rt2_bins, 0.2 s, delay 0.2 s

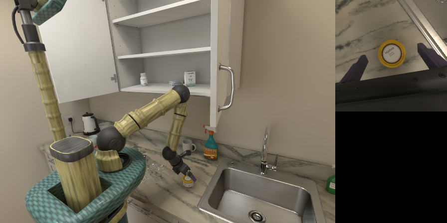R 422 -154 83, 48 -20 -85, -39 -92 0, 110. Camera -334 -549 743, 80 53 -29, 54 -84 -7

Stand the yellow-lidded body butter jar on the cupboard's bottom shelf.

0 134 125 114 127 124 127 30
